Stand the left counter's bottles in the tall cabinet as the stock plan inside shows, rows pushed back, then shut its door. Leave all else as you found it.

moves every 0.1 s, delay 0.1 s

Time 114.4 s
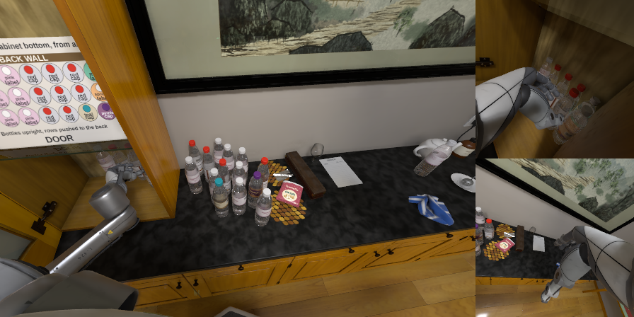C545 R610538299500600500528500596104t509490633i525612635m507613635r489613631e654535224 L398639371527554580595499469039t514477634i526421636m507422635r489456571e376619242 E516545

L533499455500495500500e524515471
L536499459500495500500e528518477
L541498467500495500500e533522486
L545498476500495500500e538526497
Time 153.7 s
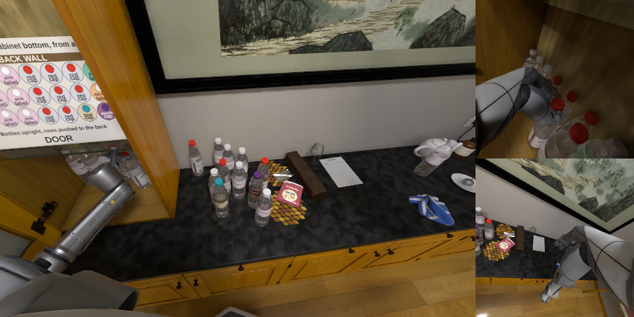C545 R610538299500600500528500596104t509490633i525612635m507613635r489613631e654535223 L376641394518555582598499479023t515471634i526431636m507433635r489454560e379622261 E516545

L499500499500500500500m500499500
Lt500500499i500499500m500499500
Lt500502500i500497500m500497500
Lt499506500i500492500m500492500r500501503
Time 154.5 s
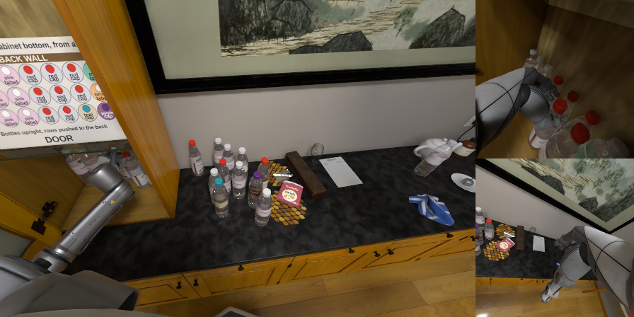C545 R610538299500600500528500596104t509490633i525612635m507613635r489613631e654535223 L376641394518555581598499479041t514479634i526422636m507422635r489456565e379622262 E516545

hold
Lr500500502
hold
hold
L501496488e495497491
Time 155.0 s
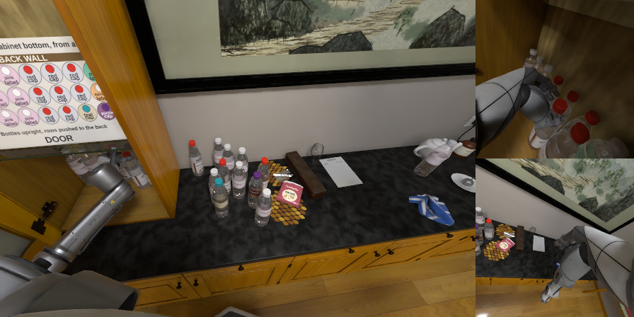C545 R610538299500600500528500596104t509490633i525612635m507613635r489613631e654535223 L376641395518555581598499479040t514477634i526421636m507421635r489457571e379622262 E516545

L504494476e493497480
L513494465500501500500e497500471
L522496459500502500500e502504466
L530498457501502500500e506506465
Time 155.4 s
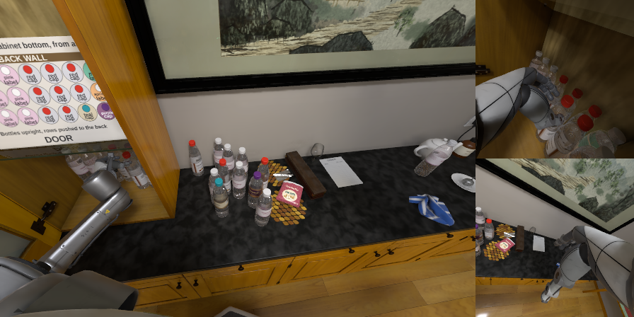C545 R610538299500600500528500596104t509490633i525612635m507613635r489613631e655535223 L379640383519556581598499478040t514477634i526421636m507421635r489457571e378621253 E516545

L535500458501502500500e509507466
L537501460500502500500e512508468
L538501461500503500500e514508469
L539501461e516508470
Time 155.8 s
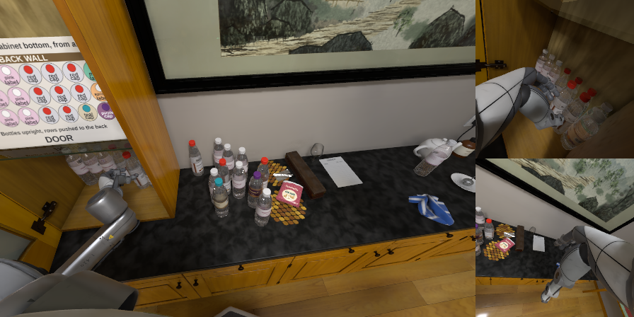C545 R610538299500600500528500596104t509490633i525612635m507613635r489613631e654535224 L394640366520555581597499476040t514477634i526421636m507421635r489457571e381624239 E516545

L540501462500503500500e518508471
L542500465500503500500e520509475
L545500469501503500500e522510480
L547501475501503499500e524512486
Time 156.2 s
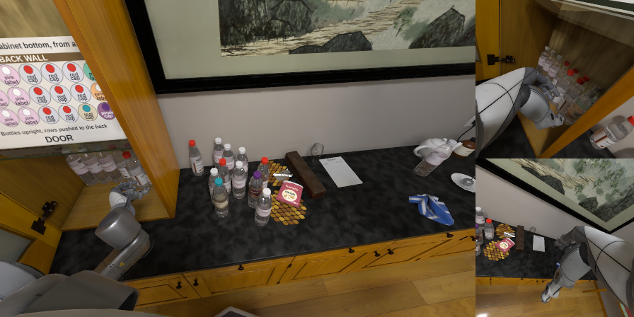C545 R610538299500600500528500596104t509490633i525612635m507613635r489613631e654535224 L412640351523555580596500473040t514477634i526421636m507421635r489457571e389627226 E516545

L549500481500503499500e527514493
L550498488500504500500e528516501
L551497493500504500500e529517508
L552496498500504499500e530519515
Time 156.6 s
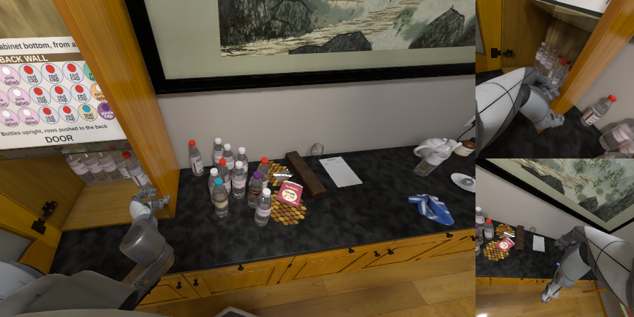C545 R610538299500600500528500596104t509490633i525612635m507613635r489613631e654535224 L433640343526555579595500469040t514477634i526421636m507421635r489457571e400633223 E516545

L553495503500505499500e532519520
L554494506500505500500e534518523
L554493507501505500500e535516525
L553493507501505499500e532514527
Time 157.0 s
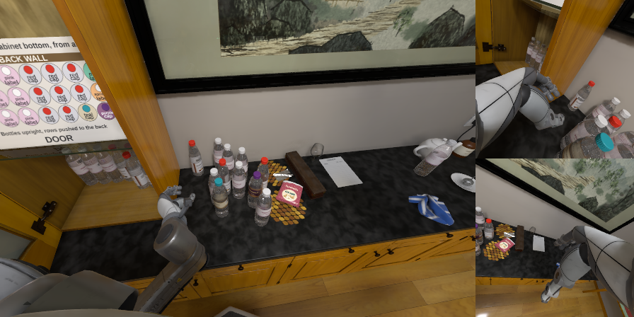C545 R610538299500600500528500596104t509490633i525612635m507613635r489613631e654535224 L456637345530555578593500464040t514477634i526421636m507421635r489457571e414642230 E516545

L552492508500506499500e522510537
L551493509500506500500e520507542
L551495510500506500500e519505546
L551496511500506499500e518502550
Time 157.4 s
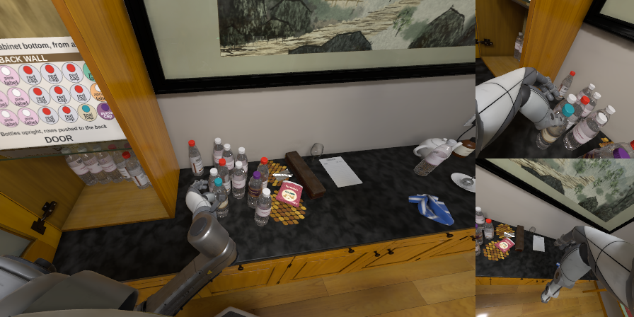C545 R610538299500600500528500596104t509490633i525612635m507613635r489613631e654535224 L479635348536554576590500457040t514477634i526421636m507421635r489457571e426646245 E516545

L551497512500506499500e520500549
L550499514500506500500e528499538
L548501514499505500500e532498527
L540502512499505499500e528497520
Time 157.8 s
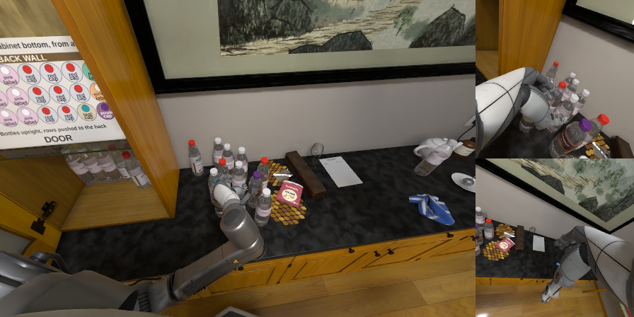C545 R610538299500600500528500596104t509490633i525612635m507613635r489613631e654535224 L502634354541554573587501450040t514477634i526421636m507421635r489457571e436647263 E516545

L529502509500504499500e520498514
L514501504
L503499501
hold
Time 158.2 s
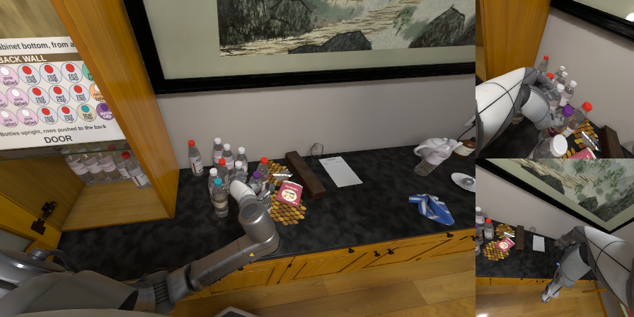C545 R610538299500600500528500596104t509490633i525612635m507613635r489613631e653534224 L513635357544554571585500447040t514477634i526421636m507421635r489457571e444646269 E516545

L498499499
hold
hold
L503508509
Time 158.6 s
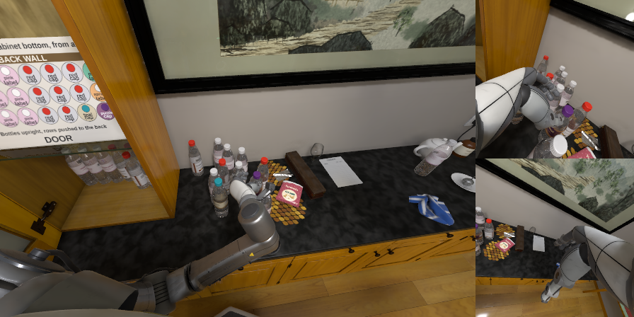C545 R610538299500600500528500596104t509490633i525612635m507613635r489613631e654535224 L513635357545554571585500447040t514477634i526421636m507421635r489457571e445646269 E516545

L508516519
L510520524
L510520524t500499500i500502500m500501500e506496517
L508515519t500498500i499502500
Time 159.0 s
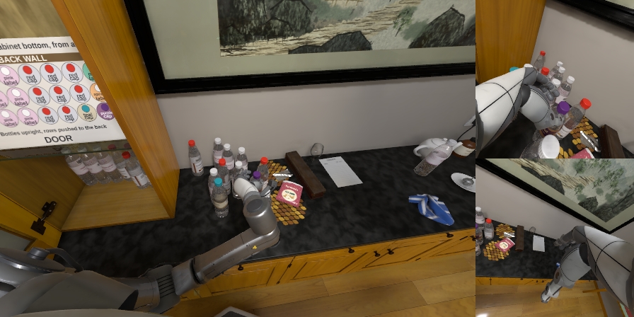C545 R610538299500600500528500596104t509490633i525612635m507613635r489613631e654535224 L517642366544554571585500447040t514477634i526421636m507421635r489457571e447645272 E516545

L504509512t501491499i499505499m500504499r500500498
L501504505t500499500i500501500m500501500r500500501
Lt500494499i500504499m500503499r500500499
Lt499503501i500499501m500499501r500500501
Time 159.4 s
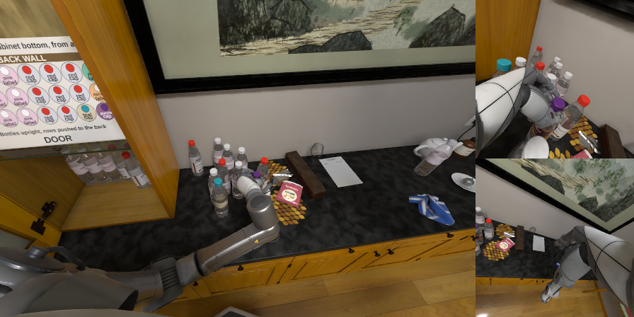C545 R610538299500600500528500596104t509490633i525612635m507613635r489613631e654534224 L519646370545554571585500447032t515473633i525424635m507424635r489457571e448644276 E516545

Lt500501501i500501500m500500501
Lt500499501i500503501m500503501
Lt501495500i500505500m500508500
Li500505500
Lt500498500i500504500m500505500
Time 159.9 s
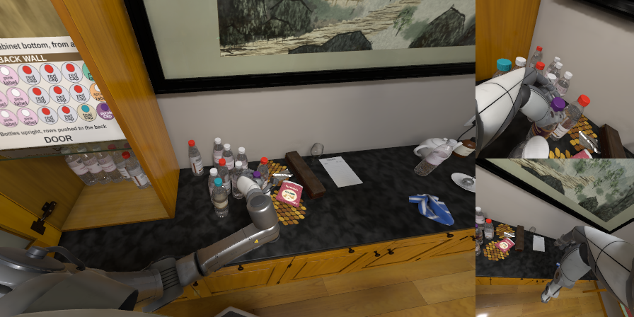C545 R610538299500600500528500596104t509490633i525612635m507613635r489613631e654534224 L519646370545554571585500447028t515472634i525427636m507427635r489457571e448644276 E516545

Li500502500m500500499
Lt501490497i499506498m500503498r500500499
Lt502481495i499510497m500507497r500500497
Lt502476492i498512496m499510496
L499496499t502478493r500500497
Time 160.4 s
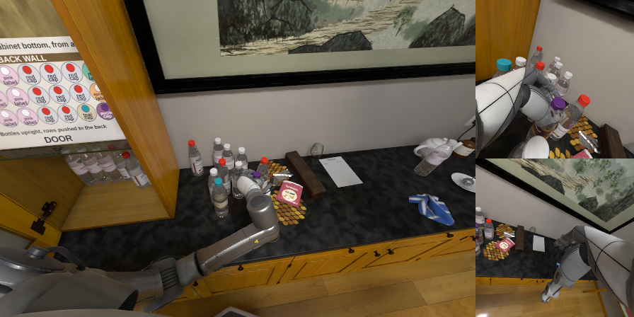C545 R610538299500600500528500596104t509490633i525612635m507613635r489613631e654534224 L519646370545554571585500447023t515469634i526429636m507431634r489457569e448644276 E516545

L499494499t502478493i498513496m499510496r500500497
L499490500t502478493r500500497
L499488499t502478493r500500497
Lt502478493m500509497r500499497
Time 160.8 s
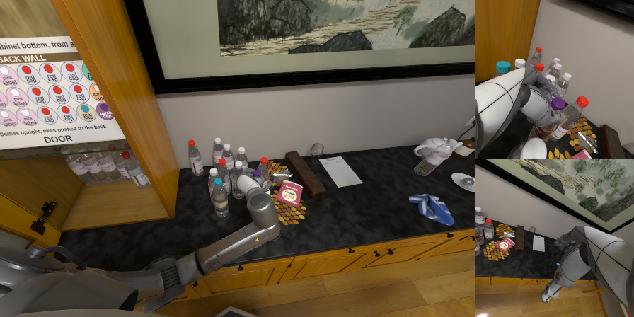C545 R610538299500600500528500596104t509490633i525612635m507613635r489613631e654534223 L519644370545554571585500447022t515469634i525429636m506432634r489457566e449644276 E516545

L498495498t502478493r500499497
Lt502478493r500499497
Lt502478493
Lt502478493r500499498
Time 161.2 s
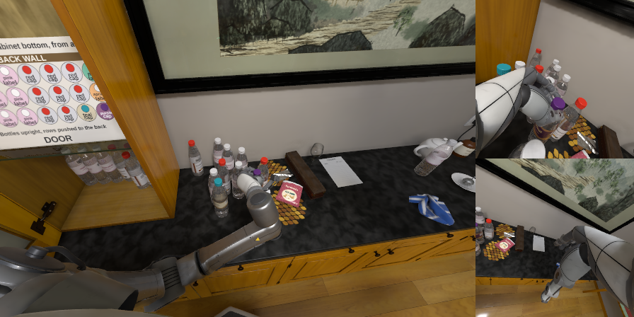C545 R610538299500600500528500596104t509490633i525612635m507613635r489613631e654534223 L519642370545554571585500447022t515469634i525429636m507432635r489455562e449644277 E516545

Lt501478493
L494498494t501478493r500498499
L486498485t501478493
L476499474500499500500t501478493e480505482
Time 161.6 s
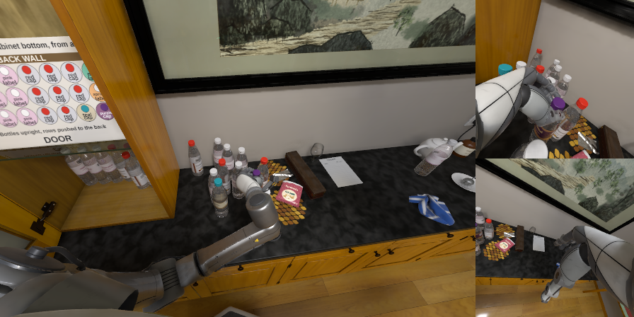C545 R610538299500600500528500596104t509490633i525612635m507613635r489613631e653534223 L517642368545554571585500447022t515469634i525429636m507432635r489454560e448644276 E516545

L468499465t501478493e473505475
L463499462500498500500t501478493e469505469
L460499461t501478493e467503466
L459499464500498500500t501478493e465500466
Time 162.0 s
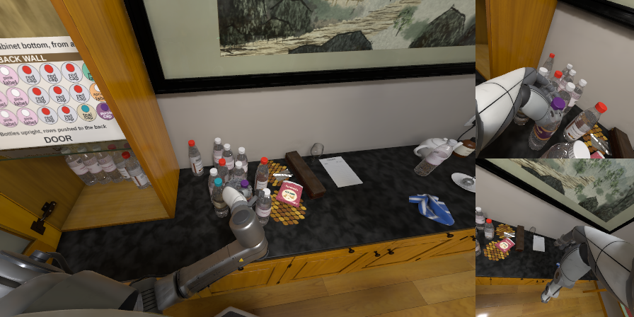C545 R610538299500600500528500596104t509490633i525612635m507613635r489613631e654534223 L504643354543555572586500449022t515469634i525430636m507432635r489453560e437646265 E516545

L457500468501498500500t501478493e463496468
L455500474501497500500t501478493e461493470
L452500479500497500500t501478493e460490473
L449500484500497500500t501478493e458487475
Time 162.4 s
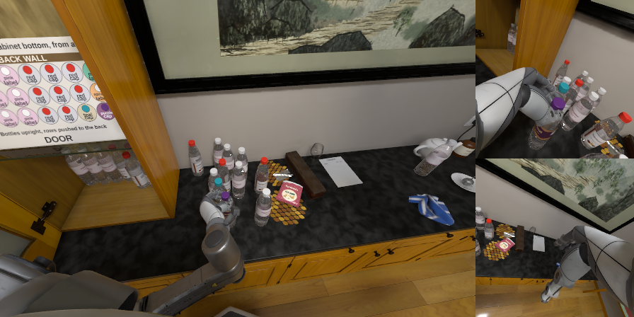C545 R610538299500600500528500596104t509490633i525612635m507613635r489613631e654535224 L486643342541554573587500451022t515469634i525430636m507432635r489453560e421645250 E516545

L447500489500497500500t501478493e456484478
L446500492500497500500t501478493e456480480
L445499494500497500500t501478493m499509496e457477481
L445498496501497500500t501478493e458474482
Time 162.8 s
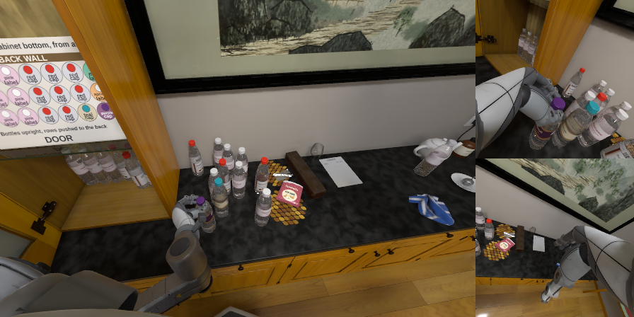C545 R610538299500600500527500596104t509490633i525612635m507613635r489613631e654535224 L463644338538555574589499455022t515469634i525430636m507432635r489453560e402638240 E516545

L445498497501496500500t501478493e461472483
L445496498500495500500t501478493
L446495500500495500500t501478493e478477474
L447494503500496501500t501478493e490483470
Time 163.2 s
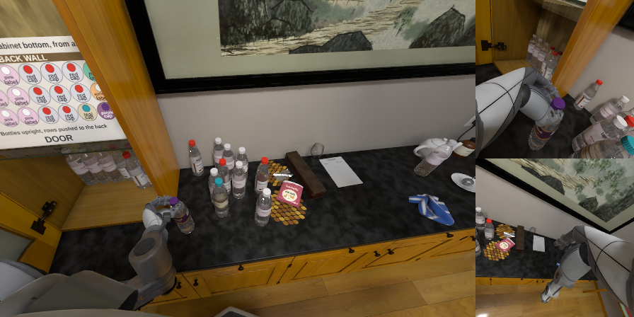C545 R610538299500600500528500596104t509490633i525612635m507613635r489613631e654535224 L440643338535555576591499459022t515469634i525430636m506432635r489453560e384626232 E516545

L448493506500496501500t501478493e493485476
L454493511500496500500t501478493e489486490
L464494516t500478493e496495498
L474496519t500478493e501502503
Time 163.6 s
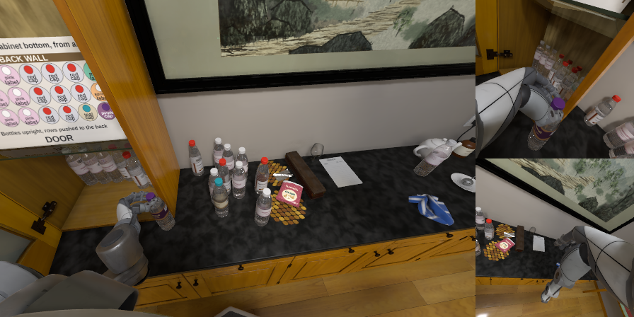C545 R610538299500600500528500596104t509490633i525612635m507613635r489613631e654535224 L419641342531555577593499463022t515469634i525430636m506432635r489453560e378618223 E516545

L481498521501500501500t500478493
L486499524501503501500t500477493
L488499528501507500500t500477493
L487498527500511500500t500477493e477481522
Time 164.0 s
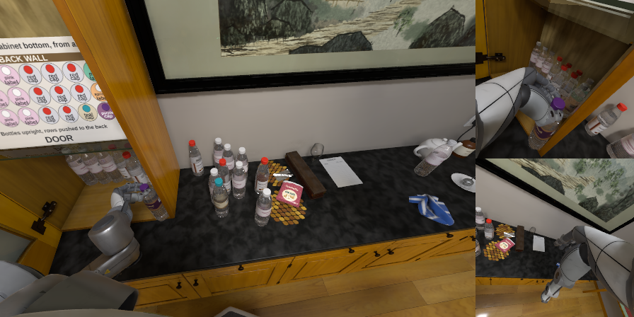C545 R610538299500600500528500596104t509490633i525612635m507613635r489613631e654535224 L412641352534555576592499460022t515469634i525430636m506432634r489453560e376617227 E516545

L485496522500513500500t500478493e473473518
L484494516500514500500t500478493e474470512
L484494512500515500500t500478493e477469509
L488494513501513500500t500477493e482475512
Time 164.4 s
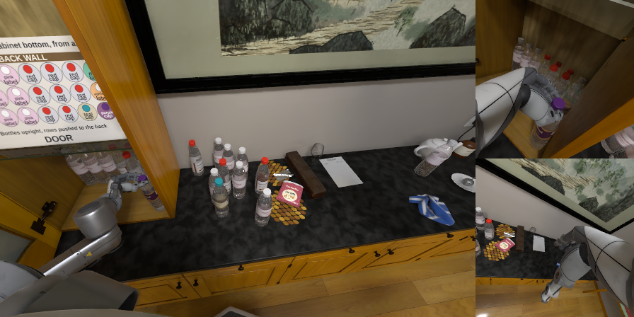C545 R610538299500600500528500596104t509490633i525612635m507613635r489613631e655535223 L407640362548555568582499442022t515469634i525430636m506432634r489453560e367607234 E516545

L493495518501509500500t500477493e488484519
L499497523500505500500t500477493e495495525
L504500526500502500500t499477493e500503528
L506501525t499477493e503506527
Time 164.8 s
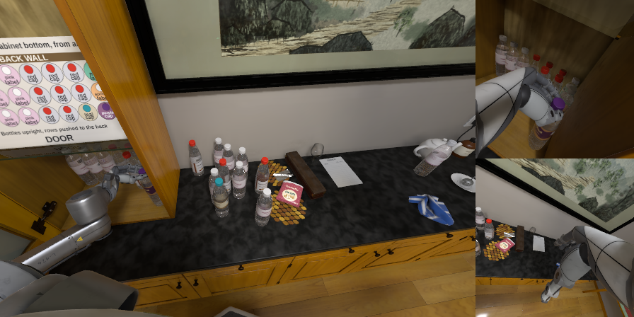C545 R610538299500600500528500596104t509490633i525612635m507613635r489613631e655535224 L405639371556555562574499433022t515469634i525430636m506432634r489453560e361600242 E516545

L504500521t499477493e503506523
L503499515t499477493e503504518
L503500511t499477492e503503515
L502499509t499477492e503503512
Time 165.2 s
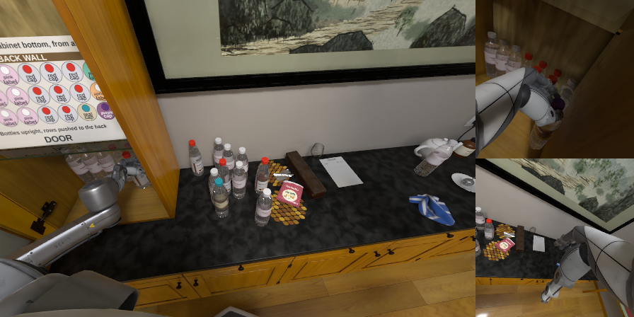C545 R610538299500600500528500596104t509490633i525612635m507613635r489613631e655535223 L407640379556555562574499433022t515469634i525430636m506432634r489453560e362603251 E516545

L502499508t499477493e502503511
L502500505t499478493e502502508
L501501502t499478493e501501505
L500502499t499488497i500506498m500505498
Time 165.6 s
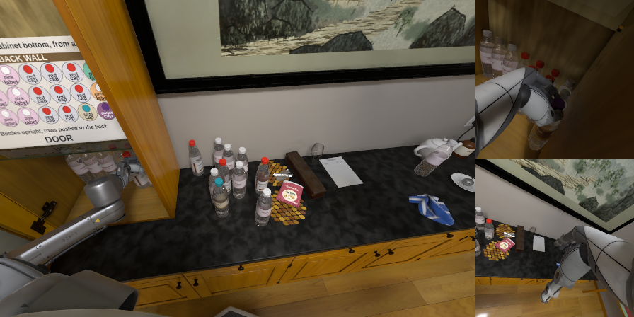C545 R610538299500600500528500596104t509490633i525612635m507613635r489613631e655535223 L408641383556555562574499433022t515469634i525430636m506432634r489453560e363604255 E516545

L500501498t500499500i500499500m500500501
Lt500501500m500499500
hold
Lt500500499i500499500m500499500
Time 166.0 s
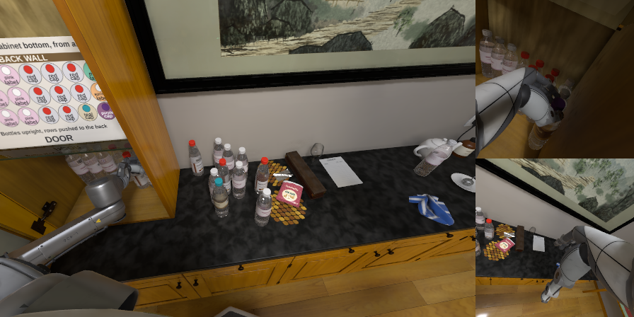C545 R610538299500600500528500596104t509490633i525612635m507613635r489613631e654535224 L408642383556555562574500433025t515471635i525428636m506431635r489453560e364604256 E516545

Lt500501500m500498500
Lt499504500i500495500m500495500
Lt499507500i500494500m500492500r500502505
Lt499507500r500503507
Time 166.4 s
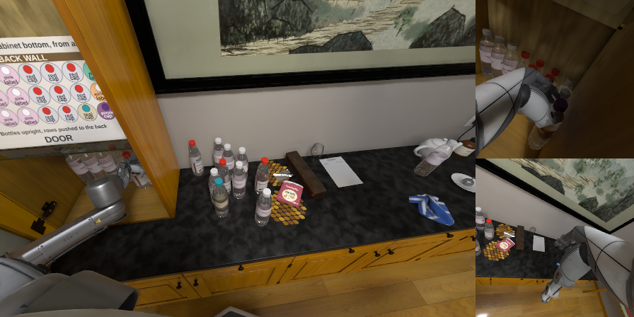C545 R610538299500600500528500596104t509490633i525612635m507613635r489613631e654535224 L408642383556555562574499433031t515474634i525425636m506428635r489453560e364604255 E516545

Lt500503500m500495501r500503507
Lr500501506
Lt500498500r500500504
Lr500500503
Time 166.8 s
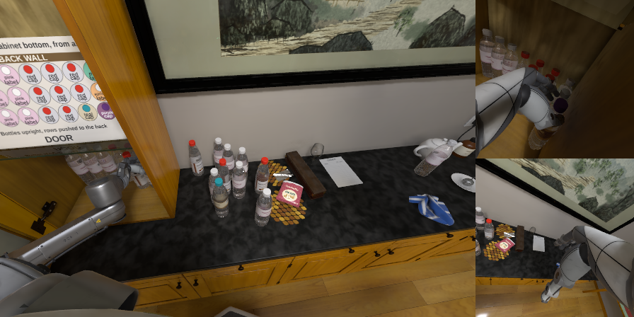C545 R610538299500600500528500596104t509490633i525612635m507613635r489613631e654535224 L408642383556555562574499433040t514478634i526421636m506422636r489457569e364604255 E516545

Lt500499500
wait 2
L496497488500499500500
L493497476500497500500
L498500464500492500500e504507468
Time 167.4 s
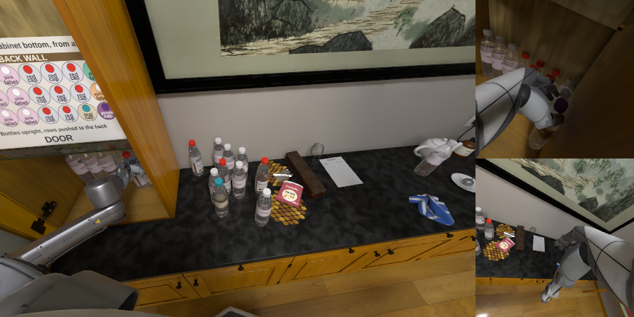C545 R610538299500600500528500596104t509490633i525612635m507613635r489613631e654535223 L407642381556555562575499433039t514477634i526421636m506422636r489457571e363604253 E516545

L506503455500489500500e513517461
L514504449500488500500e520522456
L519504447501488500500e524522456
L524501453501490500500
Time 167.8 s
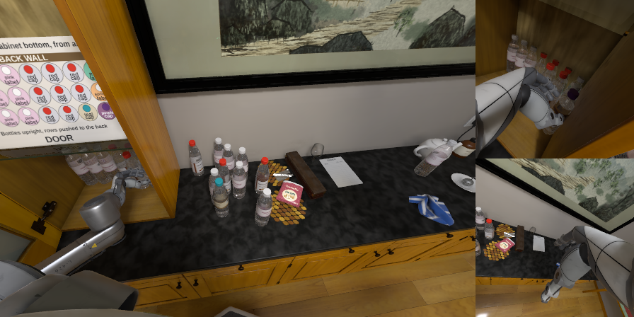C545 R610538299500600500528500596104t509490633i525612635m507613635r489613631e655535224 L408643364546556569583499445039t514477634i526421636m506422636r489457571e368609237 E516545

L528499461500492500500
L535498468500492499500e531526482
L543496474501492499500e536531491
L550494483501493500500e543536502
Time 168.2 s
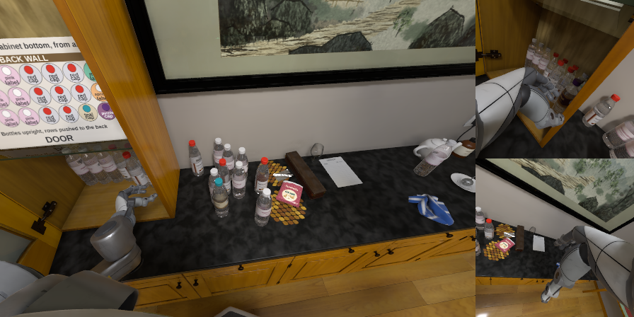C545 R610538299500600500528500596104t509490633i525612635m507613635r489613631e654535224 L419643347536555575590500457039t514477634i526421636m506422636r489457571e379619224 E516545

L554493490500494500500e549539512
L556492496500495499500e555539520
L557490500500495499500e559536524
L558489502500495500500e562531528
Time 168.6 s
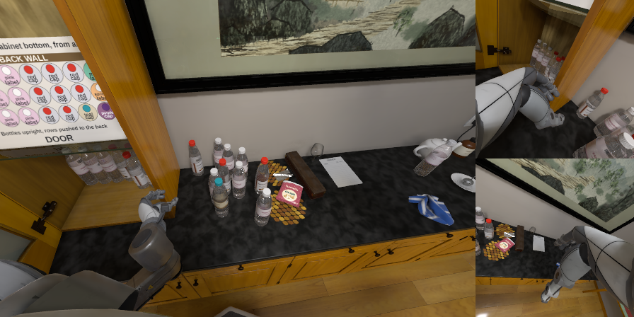C545 R610538299500600500528500596104t509490633i525612635m507613635r489613631e654535224 L441640342528555579594500467039t514477634i526421636m506422636r489457571e400635227 E516545

L558488503500495500500e564525529
L557488504500495499500e556519537
L554488504500496499500e547513541
L545489504500497500500e542508533
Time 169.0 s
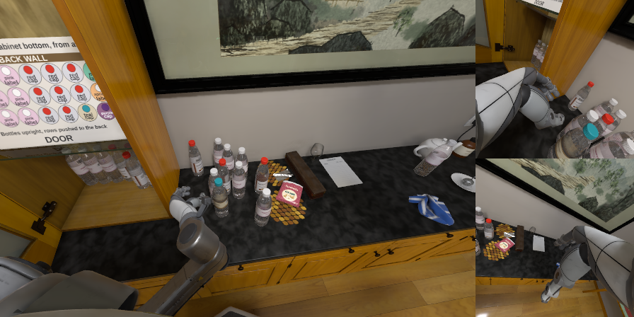C545 R610538299500600500528500596104t509490633i525612635m507613635r489613631e654535224 L465635343521555581597500475039t514477634i526421636m506422636r489457571e425646240 E516545

L534491503500498500500e537504521
L519495501e522501510
Le507500504
hold
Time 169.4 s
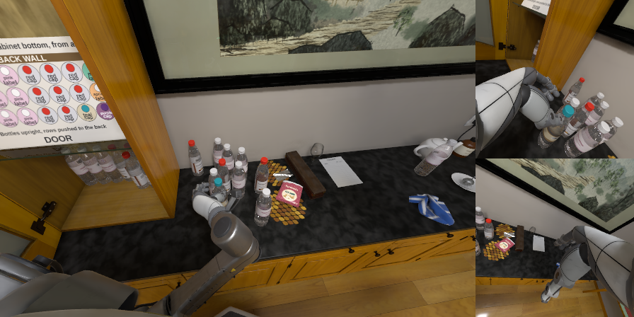C545 R610538299500600500528500596104t509490633i525612635m507613635r489613631e653535224 L480632344518555582598500479039t514477634i526421636m506422636r489457571e439648249 E516545

hold
hold
L499499500
L499499500
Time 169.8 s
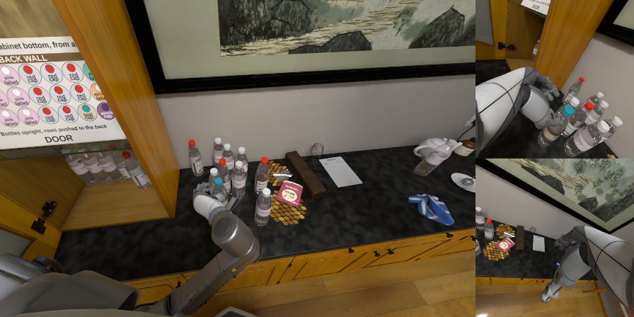C545 R610538299500600500528500596104t509490633i525612635m507613635r489613631e654535224 L480632344518555582598500478039t514477634i526421636m506422636r489457571e439648249 E516545

hold
L498499500
hold
hold
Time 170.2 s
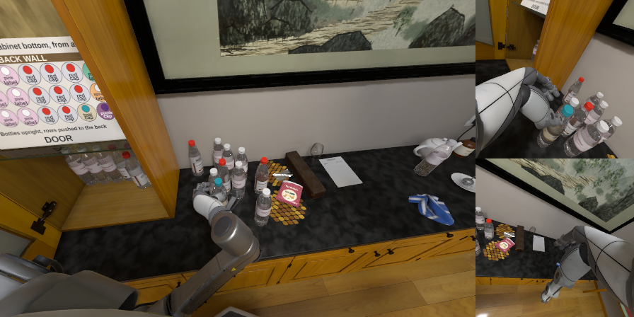C545 R610538299500600500528500596104t509490633i525612635m507613635r489613631e654535224 L480632345518555582598500478039t514477634i526421636m506422636r489457571e439648250 E516545

L499500499500499500500
L499504505
L500511515
L501518523
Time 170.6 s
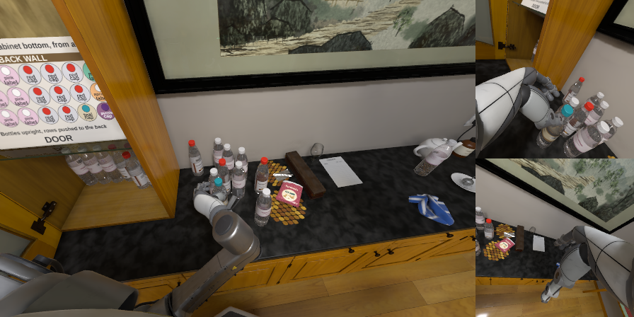C545 R610538299500600500528500596104t509490633i525612635m507613635r489613631e654535224 L480633347517555582598500479039t514477634i526421636m506422636r489457571e440648250 E516545

L501521527e498499516
L500518524t500497500i500502500m500502500e497499516
L499513517t501492499i500505499m500504499r500500499
L499507509t500497500i500502500m500502500r500500501
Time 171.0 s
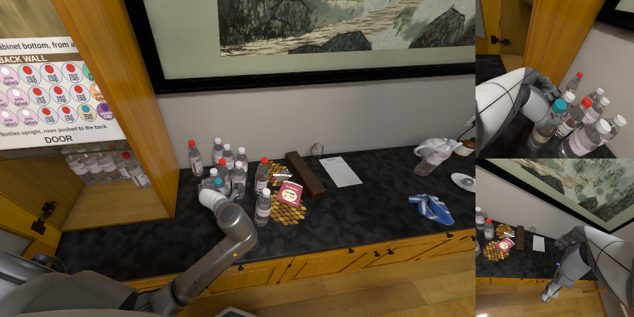C545 R610538299500600500528500596104t509490633i525612635m507613635r489613631e654535224 L481641357517555582598500479037t514476634i526422636m506422636r489457571e439648256 E516545

L499502502t500501500
Lr500500501
Lt500499500i500502500m500502500
Lt501494500i500506500m500505500
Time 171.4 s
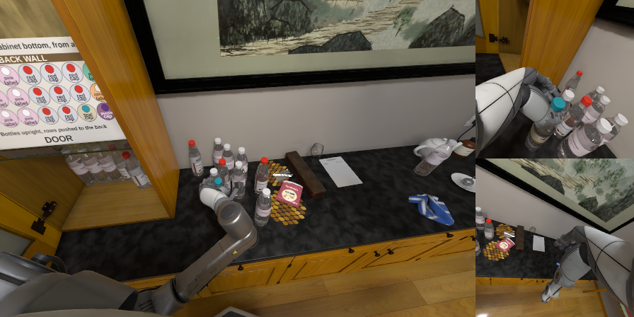C545 R610538299500600500528500596104t509490633i525612635m507613635r489613631e654535224 L481643359517555582598500479035t514475634i526424636m506424636r489457572e439648257 E516545

Lt501491500m500505500
Lt501495500i500506500m500505500
Lt500501500i500501500m500505500
Lt500499499i500503499m500501499
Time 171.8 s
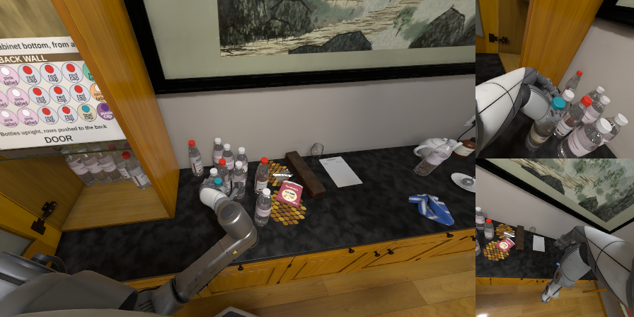C545 R610538299500600500528500596104t509490633i525612635m507613635r489613631e654535224 L481643359517555582598500479025t515470635i526428636m506430636r489457572e439648257 E516545

Lt501489497i499506498m500503498r500500498
Lt502479494i499510497m500506497r500500497
Lt503475492i498512496m500509496r500500497
L499497499t502476493r500500497
L499494499t502477493i498513497r500500497
